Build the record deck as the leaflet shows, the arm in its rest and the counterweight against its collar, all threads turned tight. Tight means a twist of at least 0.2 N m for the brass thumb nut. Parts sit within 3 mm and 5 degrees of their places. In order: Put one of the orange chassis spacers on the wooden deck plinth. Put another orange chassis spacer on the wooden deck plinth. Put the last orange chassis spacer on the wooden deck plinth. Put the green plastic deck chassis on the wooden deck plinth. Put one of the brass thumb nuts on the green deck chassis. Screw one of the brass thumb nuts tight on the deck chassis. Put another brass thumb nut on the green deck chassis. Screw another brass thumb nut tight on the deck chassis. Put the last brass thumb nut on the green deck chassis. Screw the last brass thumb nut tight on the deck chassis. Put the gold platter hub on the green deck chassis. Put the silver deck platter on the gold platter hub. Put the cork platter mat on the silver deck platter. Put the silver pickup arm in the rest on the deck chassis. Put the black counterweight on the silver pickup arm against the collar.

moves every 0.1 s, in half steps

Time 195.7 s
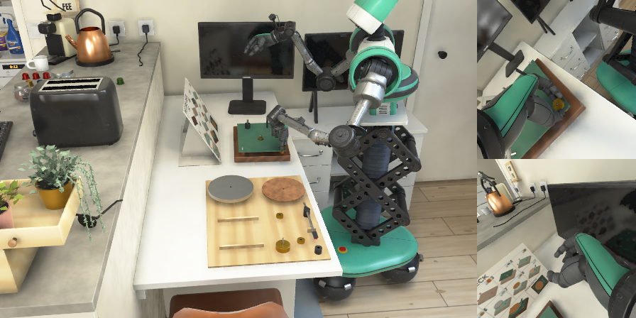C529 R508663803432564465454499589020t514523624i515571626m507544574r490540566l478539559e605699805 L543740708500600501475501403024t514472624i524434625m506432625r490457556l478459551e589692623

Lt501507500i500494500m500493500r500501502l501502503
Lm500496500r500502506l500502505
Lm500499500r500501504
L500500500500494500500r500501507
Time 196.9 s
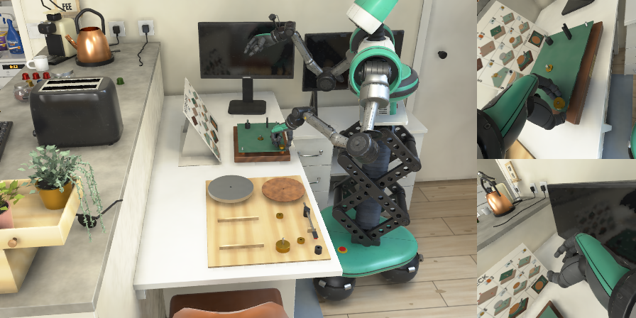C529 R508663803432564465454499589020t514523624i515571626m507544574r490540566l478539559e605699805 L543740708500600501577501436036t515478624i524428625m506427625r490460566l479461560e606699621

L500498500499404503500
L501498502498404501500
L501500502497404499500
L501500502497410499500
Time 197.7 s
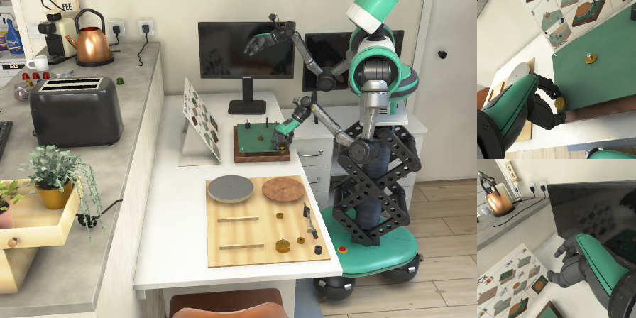C529 R508663803432564465454499589020t514523624i515571626m507544574r490540566l478539559e605699805 L543740708498600500597502526036t515478624i524428625m506427625r490460566l479461560e616716648

L497500502
L493502504t500498501i500503500m500503500
L493502504t500493501i500505500m500509500
Lt500490500i500505500m500511500
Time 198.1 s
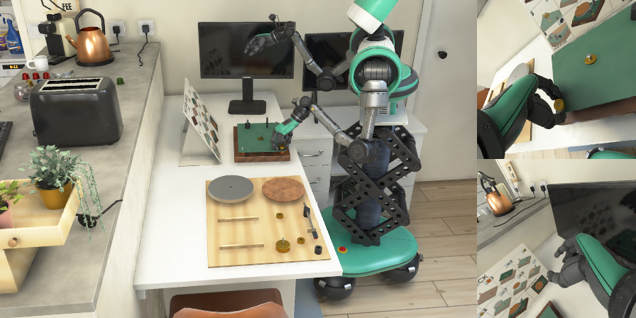C529 R508663803432564465454499589020t514523624i515571626m507544574r490540566l478539559e605699805 L542740708499600499597502526031t515477625i524430625m506430626r490460566l479461560e615716649

Lt500494500i500505500m500505500
Lt500500499i500505500m500504500
Lt500493498i500503499m500503498
L500500500t502480494i499507497m500510496r500500498l500500498
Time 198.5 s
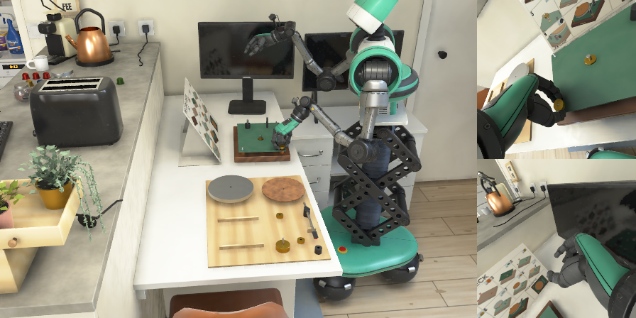C529 R508663803432564465454499589020t514523624i515571626m507544574r490540566l478539559e605699805 L542740708499600499597502526022t515474624i524436625m506437626r490460566l479461560e615716649

Lt503468488i498512495m500514493r500500497l501500497
Lt504465486i498514495m499516493
Lr500500497l501499497
Lt503468487r500500497
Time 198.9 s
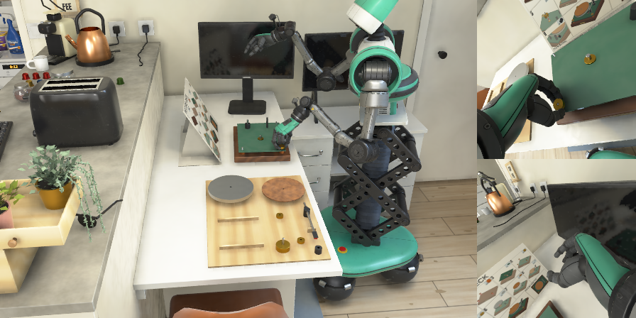C529 R508663803432564465454499589020t514523624i515571626m507544574r490540566l478539559e605699805 L542740709499600499597501526017t515470624i524438624m505438625r490460563l479461557e615716649

Lt503470488i498512496m501514494l500500498
Lt503473490i498510497m501513495r500500497l500500498
L499498498500504500500t502477492i498508498m501511496l500500498
L498498501500530500500t501479493i498507498m500509496r500500497l500499498
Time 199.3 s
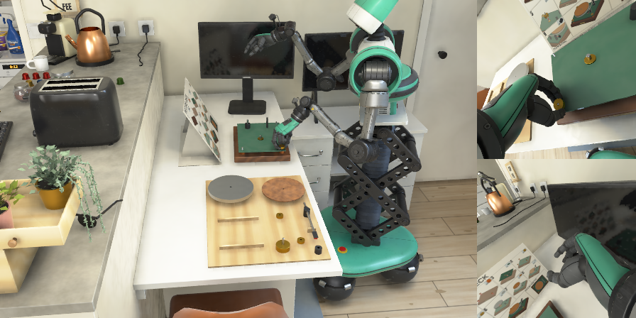C529 R508663803432564465454499589020t514523624i515571626m507544574r490540566l478539559e605699805 L542740708499600499597501525018t516471624i524437625m506438625r490460560l479460554e615716649

L498498501500560500500t500481494i499507498r500499497l500499498
L500498500500576500500t500483495i499506498m500508497l500499498
L500498500500578500500t500484495i499505498m500507497e480454411
L502498499502578499500r499499499l500499499
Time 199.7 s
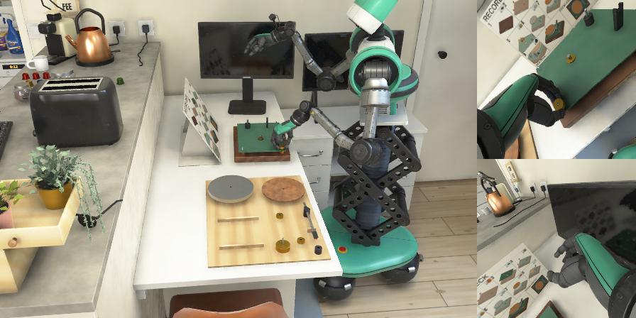C529 R508663803432564465454499589020t514523624i515571626m507544574r490540566l478539559e605699805 L542740709499600499597501476019t516471624i523437625m506438625r491459557l479459552e612709633

L502498499502576499500t500483495i499506498m500508496
L502496499503562501500t500480493i499509497m500511495r499499499
L502496499503546501500t501477492i499510497m500512495r500498499
L502496499502540499500t501476491i499511496m499513494
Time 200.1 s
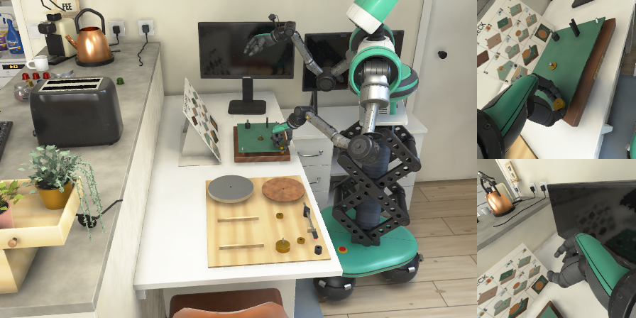C529 R508663803432565465454499589020t514523624i515571626m507544574r490540566l478539559e605699805 L542740708499600500577501436018t516470624i524436625m506437625r490458556l478458551e607700621

L502496499500538500500
L503498501500538500500
L502496499502538499500i498511497
L502496499502538499500
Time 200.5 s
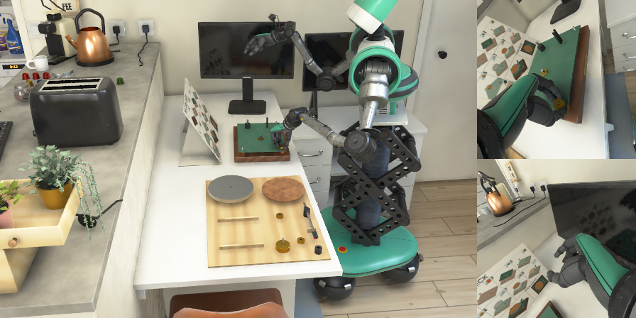C529 R508663803432565465454499589020t514523624i515571626m507544574r490540566l478539559e605699805 L542740708499600500556501417018t516469624i524436624m505437625r490457556l478458551e602694618

L502496499500538500500
L502496499500538500500
L502496499502538499500t500478492
L502496499502538499500t500479493
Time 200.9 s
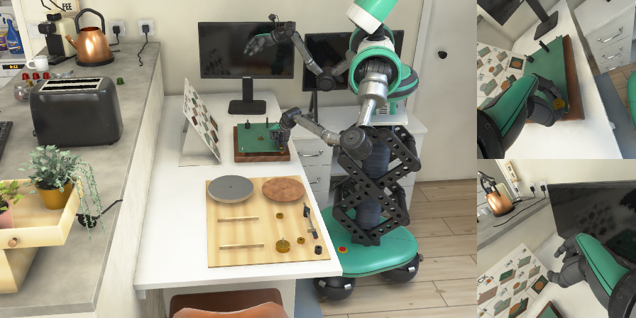C529 R508663803432565465454499589020t514523624i515571626m507544574r490540566l478539559e605699805 L542740708499600501531501405018t516469624i524436625m505437625r490457556l478458551e597691617

L503496498500538500500
L503496498500538500500t500480493i498510497m501512495
L503496498500536500500t500481494
L503494498500536500500t500482494i498509497m500512495
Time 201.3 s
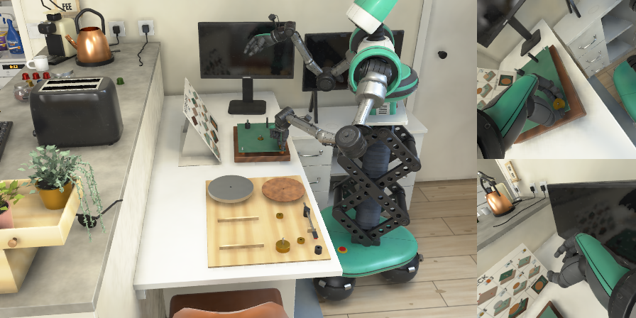C529 R508663803432565465454499589020t514523624i515571626m507544574r490540566l478539559e605699805 L542740708499600502505502400018t515470624i524436625m506436626r490457556l478458551e593690618

L503496498500538500500
L503496498499538498500t501483495i498508497m499512495
L503496498499536498500
L502496499500524500500t502483495
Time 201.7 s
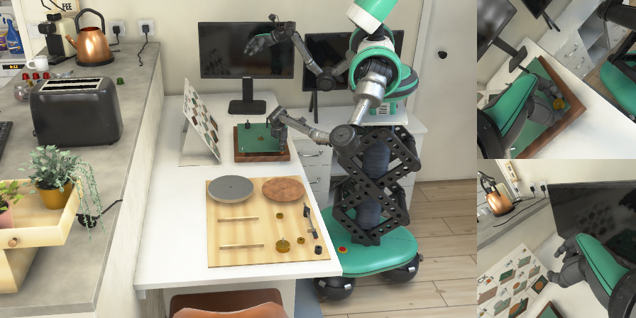C529 R508663803432565465454499589020t514523624i515571626m507544574r490540566l478539559e605699805 L542740708500600502478502402018t514470624i523436625m505436626r490457556l478458551e589691622

hold
hold
Lt501487496i499507498m500509496
Lt500495499i500502500m500503499
Lt500501500i500499500m500499500
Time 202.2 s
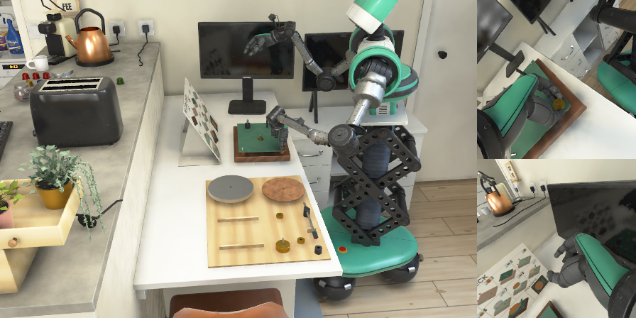C529 R508663803432565465454499589020t514523624i515571626m507544574r490540566l478539559e605699805 L542740708500600502474502403020t514471624i523436625m505436626r490457556l478458551e588691623

Lt500501500i500499500m500499500
L503496498t500502500i500498500m500498500
Lt500502500i500498500m500498500
Lt500506500i500494500m500494499r500501501l500501501
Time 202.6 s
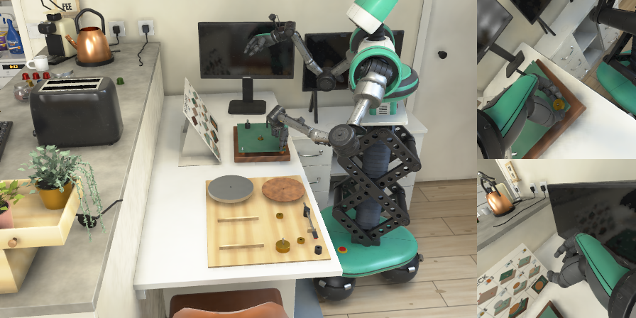C529 R508663803432564465454499589020t514523624i515571626m507544574r490540566l478539559e605699805 L543739708500600502474502403025t514473624i523433625m505433626r490457556l478458551e588691622

Lt501507500i500494500m501493499r500501502l500500503
Lt501505500i500496500r500502506l501502505
Lm501498500r500501504l500501503
L500500500500494500500r500501507l501502505
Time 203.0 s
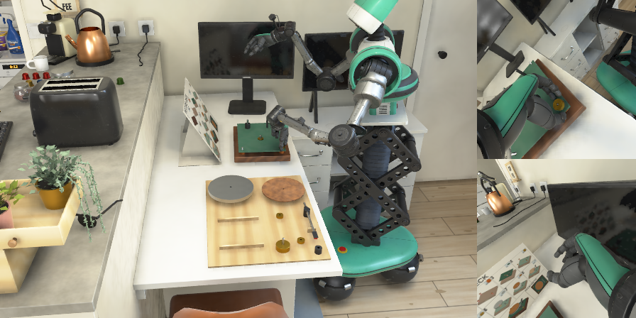C529 R508663803432564465454499589020t514523624i515571626m507544574r490540566l478539559e605699805 L543740708500600502475502403036t515478624i523428625m506426625r490459561l478460555e588691622

L500500500498460501500m500501500r500501505
L499500498497426499500l501501503
L502500499500408500500i500499500l500500502
L502498499503404501500r500500501
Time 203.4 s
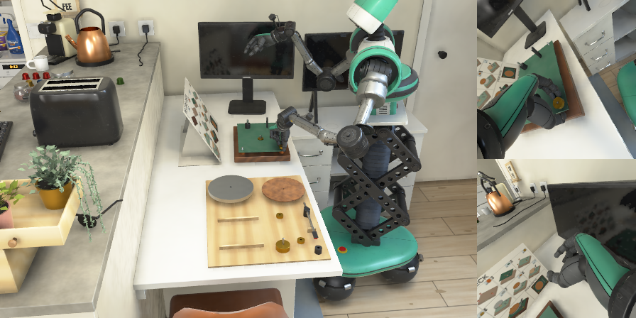C529 R508663803432564465454499589020t514523624i515571626m507544574r490540566l478539559e605699805 L543740707500600500527500404036t515479624i523428625m506427625r490460565l479461559e595689617

L501498502501406502500
L499500503501406502500e552548520
L499498503501404502500
L500498500498402501500
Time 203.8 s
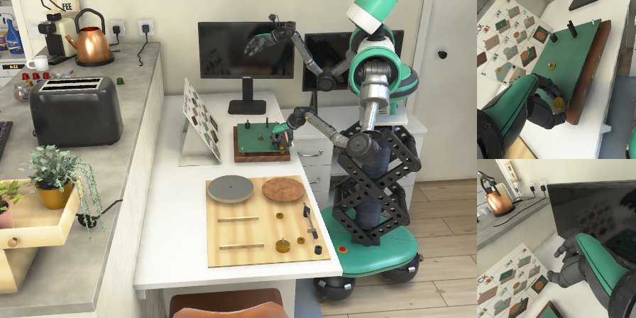C529 R508663803432564465454499589020t514523624i515571626m507544574r490540566l478539559e605699805 L543740708500600501582501443036t515479624i523427625m506427625r490460566l478461560e606697619

L500498500498404501500
L500498500498404501500
L501498502498404501500
L501498502498410501500
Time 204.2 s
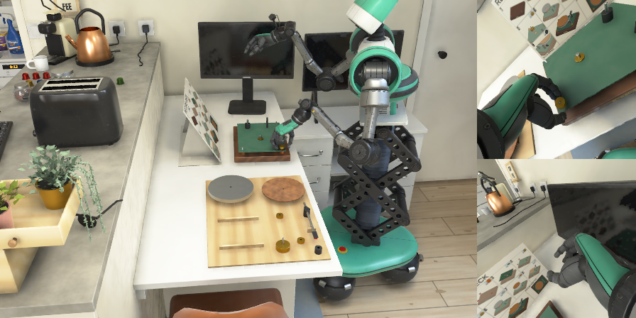C529 R508663803432565465454499589020t514523624i515571626m507544574r490540566l478539559e605699805 L543740708499600501600501509036t515479624i523427625m506427625r490460566l478461560e613712638

L501498502497442499500
L501498502497478499500
hold
hold
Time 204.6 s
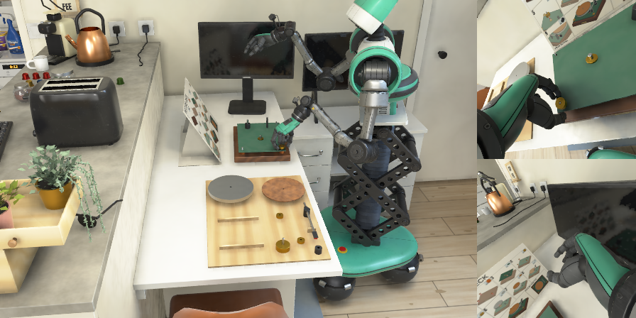C529 R508663803432564465454499589020t514523624i515571626m507544574r490540566l478539559e605699805 L543739708499600500596501526036t515479624i523427625m506427625r490460566l478461560e614716647

L496504505
L494506509t500497500i500502500m500503500
Lt500491500i500507500m500509500
L498500501t500495500i500506501m500505500
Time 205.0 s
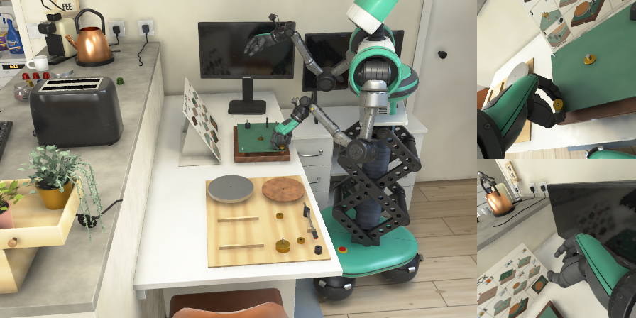C529 R508663803432564465454499589020t514523624i515571626m507544574r490540566l478539559e605699805 L542740709499600499597501526027t515474624i523431625m506432625r490460566l478461560e613716648

Lt501490498i500504499m500504498r500500499l500500499
Lt502479493i499509497m500509496r500500497l501500497
Lt504467487i498514495m499514494
Lt504467486i498514496m499514495r500500497
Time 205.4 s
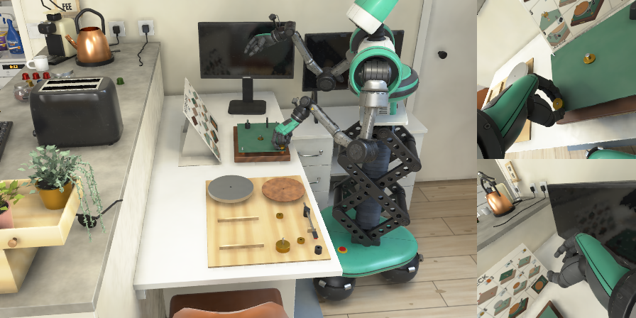C529 R508663803432564465454499589020t514523624i515571626m507544574r490540566l478539559e605699805 L542741709499600499597501526018t515469623i523436624m506436624r490460563l479461557e613716648

Li498514496m499514494r500500497l501500498
Lt503468485m500514494l500500498
Lr500500497l500500498
Lt503468486r500500497l500500498
Lt503469486l500499498
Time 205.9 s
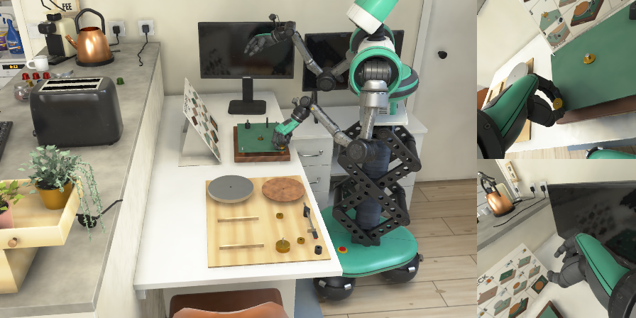C529 R508663803432564465454499589020t514523624i515571626m507544574r490540566l478539559e605699805 L542740709499600499597501526018t516469623i523436624m505436624r490460560l479461555e613716648

Lt503470488i499513496m500513495r500499497l500499498
L497498499500506500500t502472488i499511496m500512495l500499498
L496498498500538500500t502473489l500499498e493482450
L498500497500570500500t502474490i498510497m501511496r499499499
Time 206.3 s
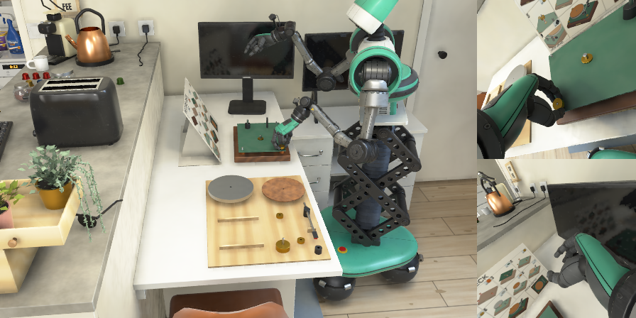C529 R508663803432564465454499589020t514523624i515571626m507544574r490540566l478539559e605699805 L542740709500600499599501515018t515469624i524437624m505436624r490459557l479459552e613715644

L498498497501568502500t502475490l500499499
L499498498501552502500m500510496r499499499
L497498499500542500500t500476491i499510497r500498499
L497498499500540500500
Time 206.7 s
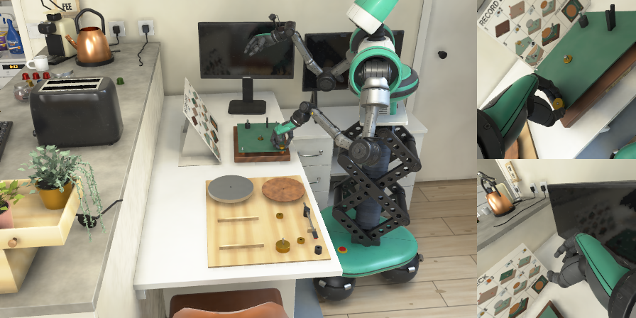C529 R508663803432564465454499589020t514523624i515571626m507544574r490540566l478539559e605699805 L542740709499600499596501474018t516469624i523436625m505436624r490458556l478458551e611708631

L497498499501540502500
L499498498501540502500
L499498498500540500500
L497498499500540500500
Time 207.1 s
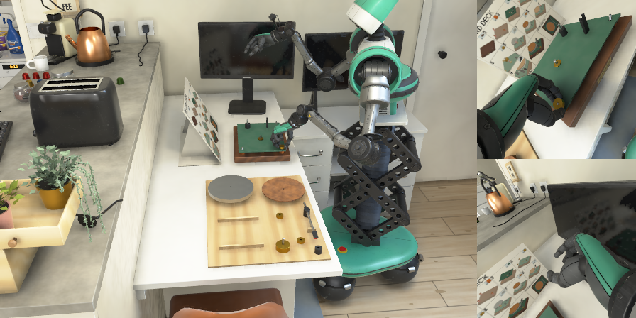C529 R508663803432564465454499589020t514523624i515571626m507544574r490540566l478539559e605699805 L543740708499600500585501447018t516469624i524436625m505436624r490457556l478458551e608702623

L497498499502540499500t501475490m500511495
L499498498502540499500
L499498498501540502500
L500496500501542502500t500474490i498511496
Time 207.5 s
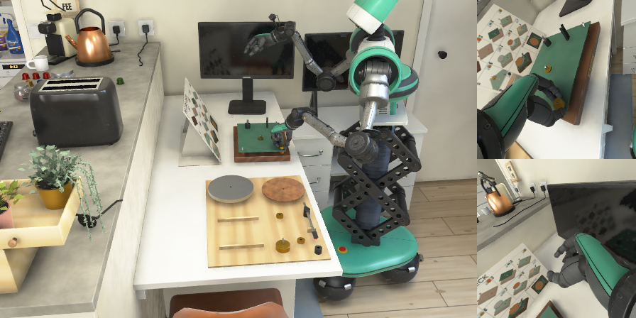C529 R508663803432564465454499589020t514523624i515571626m507544574r490540566l478539559e605699805 L543740708499600500566501425018t516469624i524436625m505436624r490457556l478458551e603695618

L500496500500540500500
L500496500500540500500
L500496500500540500500
L500496500502540499500t500474489i498512496m501512495
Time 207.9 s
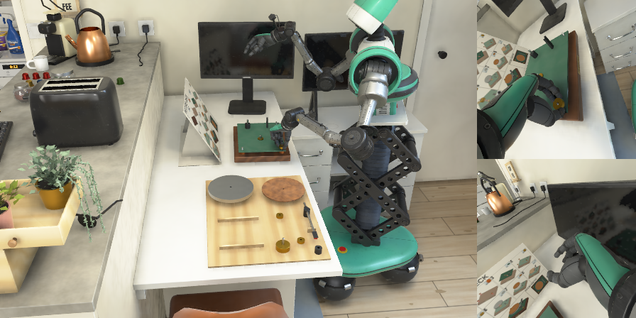C529 R508663803432565465454499589020t514523624i515571626m507544574r490540566l478539559e605699805 L543740708499600500541501409018t516469624i524436625m505436624r490457556l478458551e598690616

L500496500502540499500
L500496500500540500500
L500496500500540500500
L502496499500538500500
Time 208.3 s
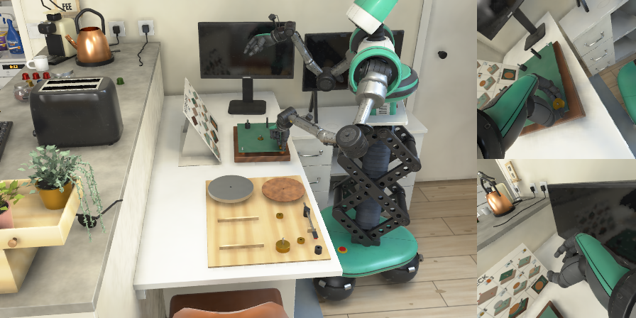C529 R508663803432565465454499589020t514523624i515571626m507544574r490540566l478539559e605699805 L542740708499600501517501401018t515469623i523436625m507435624r490457556l478458551e593689617

L502496499500538500500
L502496499500540500500
L502496499500540500500
L502496499500536500500
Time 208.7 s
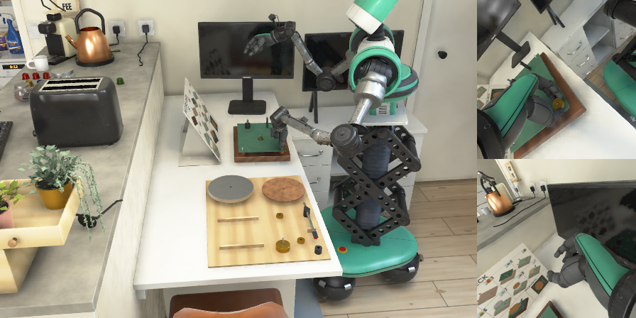C529 R508663803432565465454499589020t514523624i515571626m507544574r490540566l478539559e605699805 L542740708499600501485501401018t514469623i523436625m507435625r490457556l478458551e589690620

L502496499500524500500t502475490m499514494
hold
hold
Lt502481493i499509497m500510495
Lt500493498i500503499m500504499
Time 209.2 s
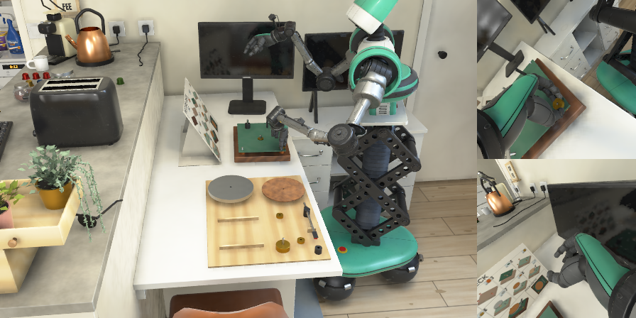C529 R508663803432565465454499589020t514523624i515571626m507544574r490540566l478539559e605699805 L542740708500600502474501403018t515469623i524436625m506435624r490457556l478458551e587690622

Lt500501500i500499500m500499500
Lt500501500i500499500m500499500
Lt500501500i500498500m500498500
Lt500502500i500498500m500498500
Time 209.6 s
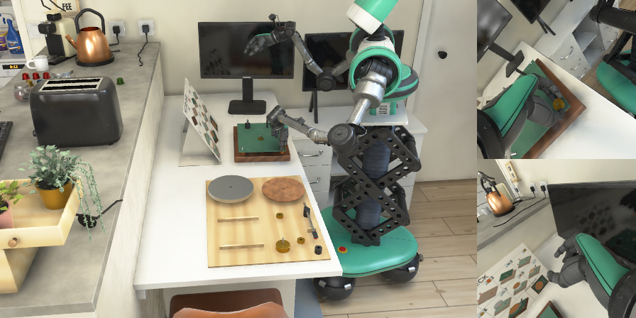C529 R508663803432564465454499589020t514523624i515571626m507544574r490540566l478539559e605699805 L543740708500600502474501403023t515471624i524434625m506432625r490457556l478458551e587690622

L500498500t500507500i500494500m500495500r500501501l500501501
Lt500508500m501494500r500501502
Lt500506500m501496500r500502506l501502505
Lr500501504l501501504
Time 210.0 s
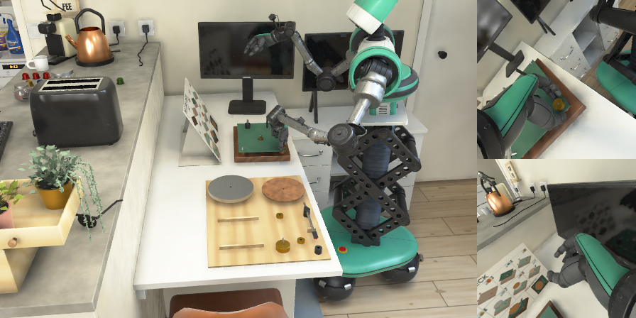C529 R508663803432564465454499589020t514523624i515571626m507544574r490540566l478539559e605699805 L542740708500600501474501403036t514478624i524428625m506427625r490459560l478460554e587690622

L500500500500494500500m500501500r500503504
L500500500500460500500r500501505l501501503
L502500499500426500500
L502500499500408500500t501500501i500500501l500501503
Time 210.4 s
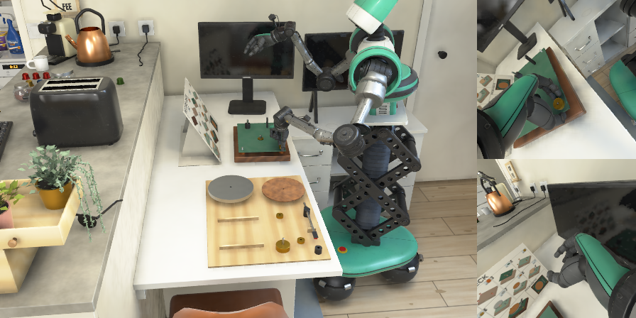C529 R508663803432565465454499589020t514523624i515571626m507544574r490540566l478539559e605699805 L542740708500600501501501400036t514479624i524428625m506428625r490460564l479461557e592689618

L502500499500406500500
L501500502500406500500r500500501
L501500502501404502500l500500501
L500498500501404502500e552564538
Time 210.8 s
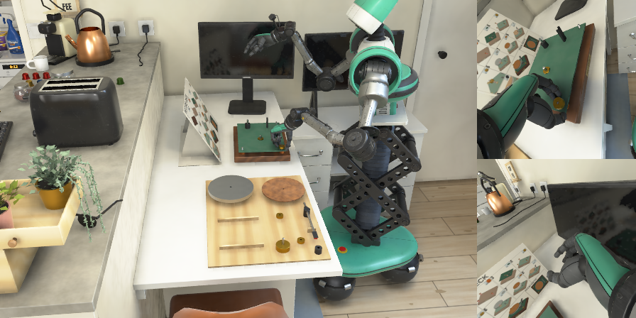C529 R508663803432564465454499589020t514523624i515571626m507544574r490540566l478539559e605699805 L543740708500600500565500424036t515479625i524428626m506428625r490460566l478461559e601692616

L500498500499404503500
L500498500498402501500
L500498500498402501500
L501500502498404501500
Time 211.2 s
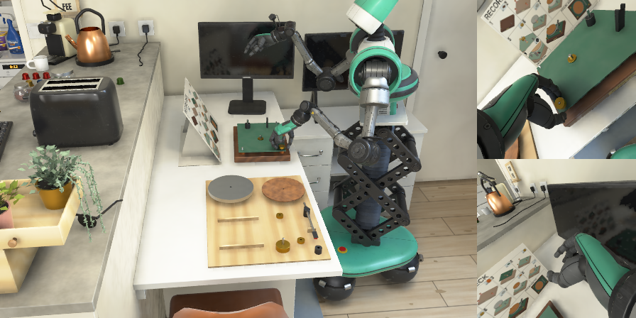C529 R508663803432564465454499589020t514523624i515571626m507544574r490540566l478539559e605699805 L542740708499600501599501484036t515479625i524428626m506428625r490460566l478461559e610708631

L501500502497412499500e508550601
L501498502497444499500
L501498502498478501500
hold
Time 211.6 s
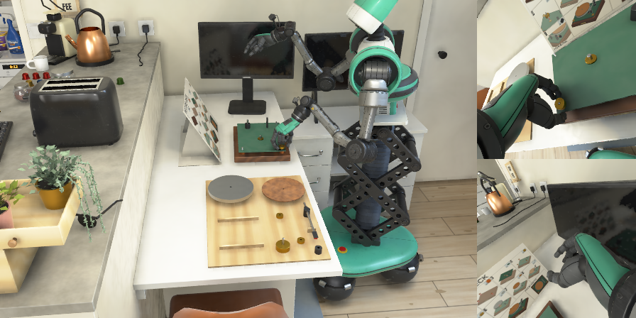C529 R508663803432564465454499589020t514523624i515571626m507544574r490540566l478539559e605699805 L542740708499600500597501526036t515479625i524428626m506428625r490460566l478461559e612715645

hold
L498502501
L495504503t500496500i500504500m500502501
Lt500494500i500506500m500508501
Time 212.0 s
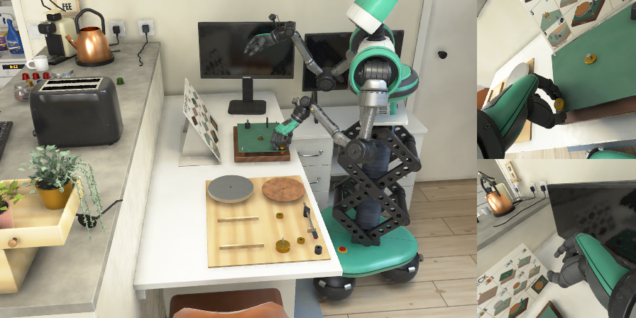C529 R508663803432564465454499589020t514523624i515571626m507544574r490540566l478539559e605699805 L542740708499600499597501526033t515477625i524430626m506429626r490460566l478461559e611715645

Li500506500m500507500
Lt500495500i500507500m500506500
Lt500495500m500504500
Lt500495499i500503499m500503499
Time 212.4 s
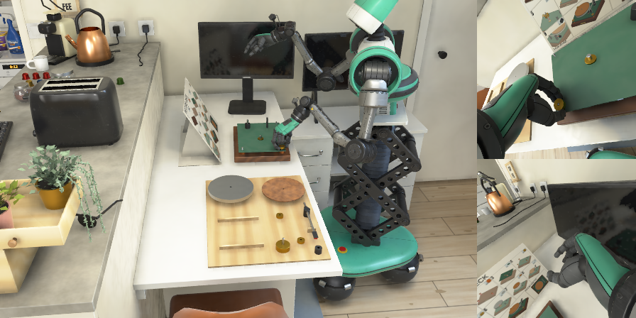C529 R508663803432564465454499589020t514523624i515571626m507544574r490540566l478539559e605699805 L542740708499600500597501526021t515473625i524436626m506436626r490460566l478461559e611715646

L500502500t501486496i499506498m500506497r500500498l501499498
Lt502478492i498510496m499509495r500500497
Lt502480493i498509497m499508496l501499497
Lt502480493i498509497m499508497r500500497l501500497
Lt502478492i498511496m500509496r500500497
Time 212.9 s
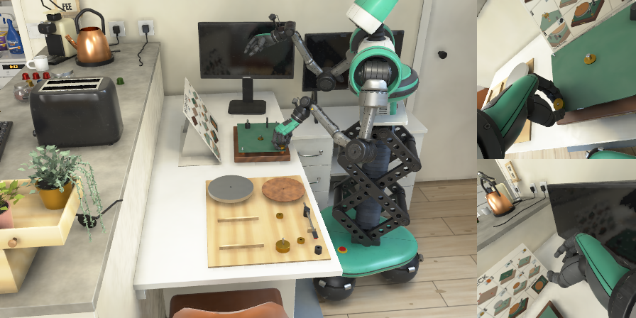C529 R508663803432564465454499589020t514523624i515571626m507544574r490540566l478539559e605699805 L542740708499600500597501526018t515471624i523437625m505438625r490460562l479460556e611715645

Lt502476491m500510496r500500497l500500498
Lr500500497l500500498
L500500500499506498500l500500498
L500500500499538498500t502477492r500499497l500499498
L500500500500570500500
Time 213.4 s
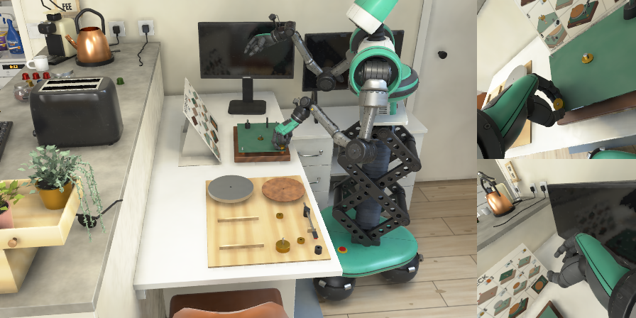C529 R508663803432564465454499589020t514523624i515571626m507544574r490540566l478539559e605699805 L542740708499600499599501515018t516470624i523437625m505438625r490460559l479460553e611714642

L502498499500568500500
L502498499500552500500t499477492m500508497r499499498l500499499
L501498502502542499500t496478492e487466452
L501498502502540499500
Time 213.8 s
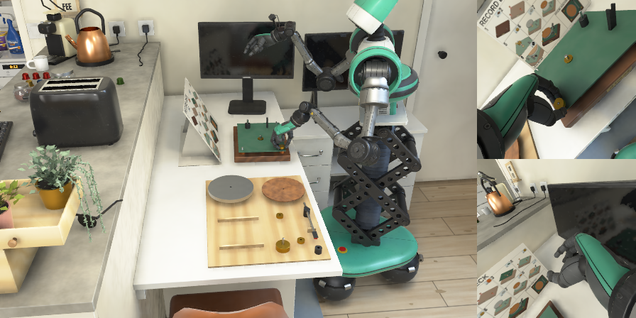C529 R508663803432565465454499589020t514523624i515571626m507544574r490540566l478539559e605699805 L542740708499600499596501473018t520470624i523436625m505439625r490459557l478459552e609706629

L501498502500540500500t494479492r500498499l500499499
L503498501501540502500
L503498501502540499500
L503498501502540499500t493480492i499513496
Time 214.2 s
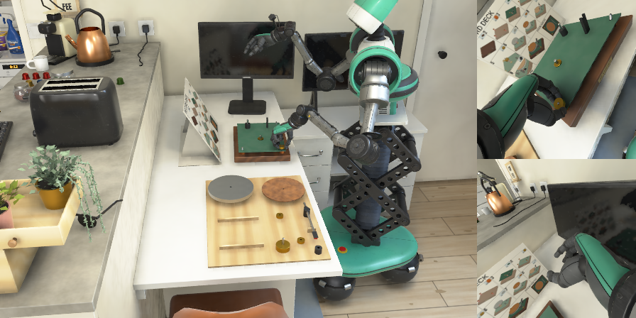C529 R508663803432565465454499589020t514523624i515571626m507544574r490540566l478539559e605699805 L542740708499600500585501447018t520470624i523435625m505438625r490457556l478458551e606699622

L503498501500540500500
L503498501500540500500
L499498498500540500500t492480493m501511495
L498498497500540500500
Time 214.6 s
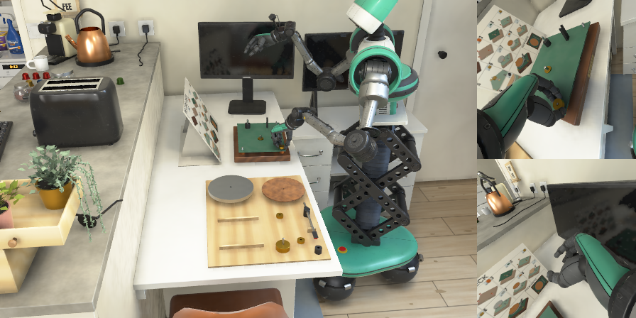C529 R508663803432564465454499589020t514523624i515571626m507544574r490540566l478539559e605699805 L543740708499600500566501425018t516469623i524437625m505437625r490457556l478458551e602693617

L501498497500540500500
L501498497500540500500
L502498499500540500500t498481493i498511496
L502498499500540500500
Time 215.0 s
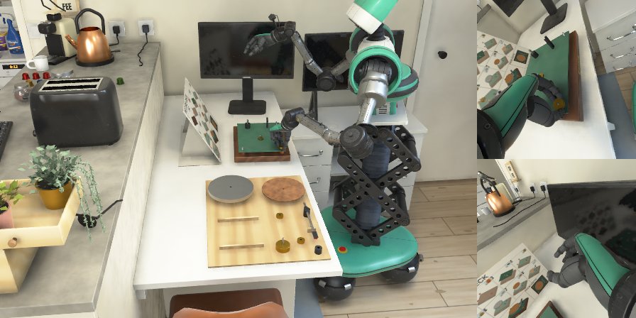C529 R508663803432565465454499589020t514523624i515571626m507544574r490540566l478539559e605699805 L542740708499600501542501409018t514470624i524436625m505437625r490457556l478458551e597688615

L502498499500540500500
L503498498499540498500
L503498498501542497500t497479492i499513496
L506498499502542499500t502480493i498515495m500511495
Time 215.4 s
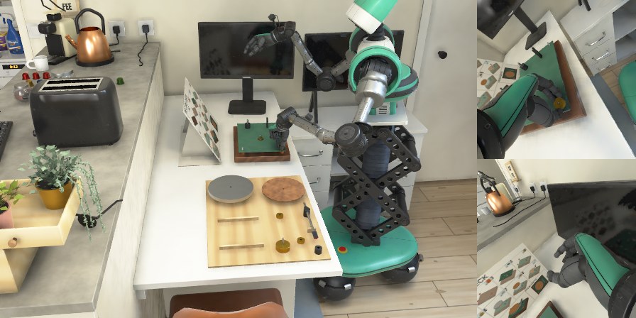C529 R508663803432565465454499589020t514523624i515571626m507544574r490540566l478539559e605699805 L542740708499600501514501401017t511468623i524434625m505438625r490457556l478458551e593687616

L509496499500542500500i498516495
L511498498499540498500t506482494
L511498498499540498500i497519494
L511498498499538498500t507483495
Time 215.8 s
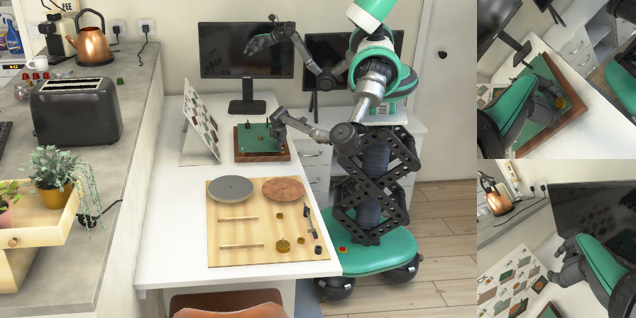C529 R508663803432565465454500589020t514523624i515571626m507544574r490540566l478539559e605699805 L541740708499600502486502401014t510466622i524434625m505440624r490457556l478458551e588688620

L511498498499526498500
Lt505483495i497518495m501508497
Lt505484495i498513496m501506498
Lt505485496m501505498
